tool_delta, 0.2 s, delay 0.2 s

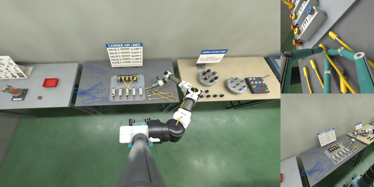R 118 1125 481, -74 61 -29, 57 79 22, 9, tips 0 -19 201, 6 4 200, -6 4 200. Base. Head -2 69. Camera 1144, 0 93 36, 100 0 0

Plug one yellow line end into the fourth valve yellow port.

R500500500500500500491t500511498i496498499m504497498 B500500500
